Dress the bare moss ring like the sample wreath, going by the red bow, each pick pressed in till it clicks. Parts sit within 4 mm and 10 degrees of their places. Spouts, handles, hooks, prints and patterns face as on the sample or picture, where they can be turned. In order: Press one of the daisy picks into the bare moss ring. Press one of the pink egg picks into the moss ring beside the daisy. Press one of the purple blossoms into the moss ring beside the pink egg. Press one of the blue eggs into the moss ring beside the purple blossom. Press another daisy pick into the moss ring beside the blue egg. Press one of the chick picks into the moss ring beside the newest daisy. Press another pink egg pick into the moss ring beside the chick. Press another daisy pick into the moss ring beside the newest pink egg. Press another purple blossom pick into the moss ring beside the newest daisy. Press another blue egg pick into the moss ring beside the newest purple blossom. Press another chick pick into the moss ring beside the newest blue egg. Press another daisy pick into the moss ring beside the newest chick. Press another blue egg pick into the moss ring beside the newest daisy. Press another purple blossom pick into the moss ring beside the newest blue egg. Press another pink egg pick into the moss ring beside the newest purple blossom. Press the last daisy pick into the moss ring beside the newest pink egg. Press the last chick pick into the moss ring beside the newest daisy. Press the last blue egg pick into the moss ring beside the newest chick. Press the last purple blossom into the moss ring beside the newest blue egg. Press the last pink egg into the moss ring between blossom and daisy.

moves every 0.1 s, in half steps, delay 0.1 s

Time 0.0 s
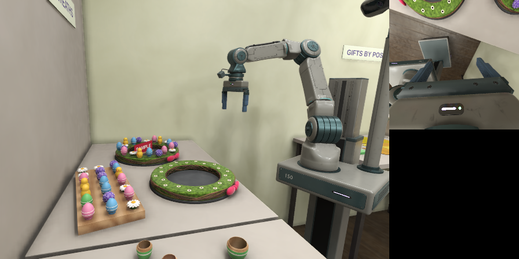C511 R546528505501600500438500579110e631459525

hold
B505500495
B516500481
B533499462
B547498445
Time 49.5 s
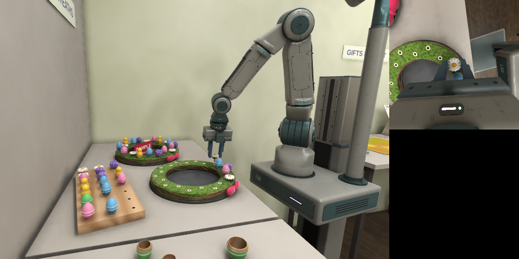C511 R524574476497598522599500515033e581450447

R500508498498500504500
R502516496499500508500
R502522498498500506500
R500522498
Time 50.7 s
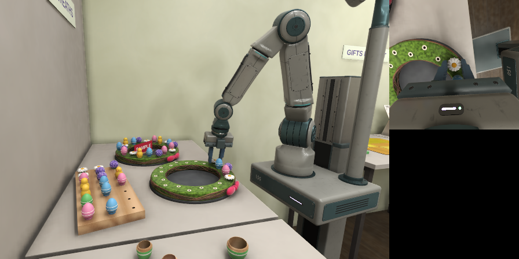C511 R524581476493598521599504515033e576452444

R500526500
hold
R496502500
hold
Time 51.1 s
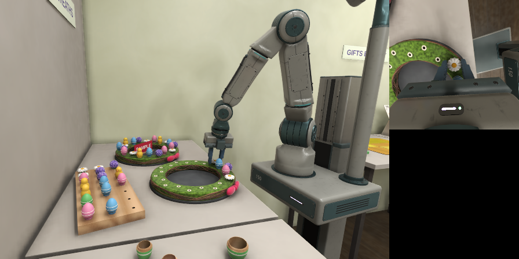C511 R524581476493597521599504515033e575452444

hold
hold
hold
hold
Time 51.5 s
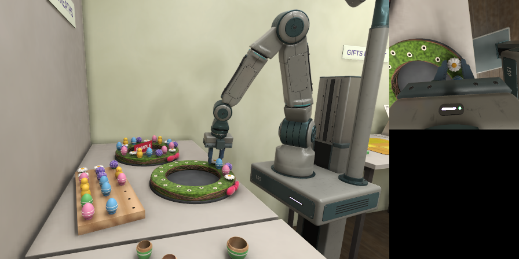C511 R524581476494598521599503515033e575452444

R498498500
R498496500
R498494500
hold
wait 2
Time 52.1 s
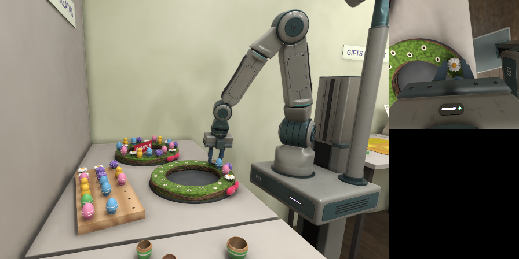C511 R524581476494598521599503515033e575452444

R498494500500500502511
hold
hold
R502502500
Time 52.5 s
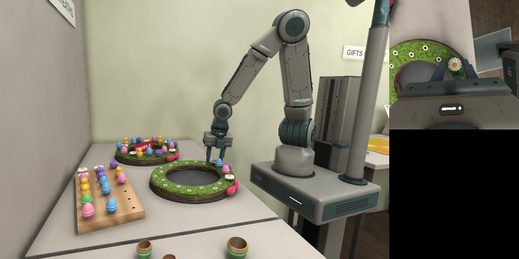C511 R523580476493598521599504515044e576452444

R502498500
R502478500
R500454498
R494442496500498500500
